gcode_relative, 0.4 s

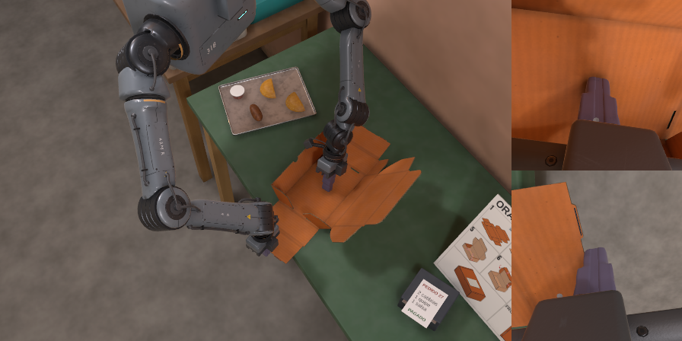R 347 -265 10, 0 0 -100, -10 -100 0, 0. L 391 24 16, 6 -32 -95, -15 -94 31, 0. Base. Camera 823 -812 1618, -35 40 -85, 82 57 -7

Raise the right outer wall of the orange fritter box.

T1 G91 G1 X0.7 Y9.4 Z0.5 A0.3 B0.0 C-0.1 S2.1
T2 G91 G1 X0.0 Y0.0 Z0.0 A0.0 B0.0 C0.0 S0.2
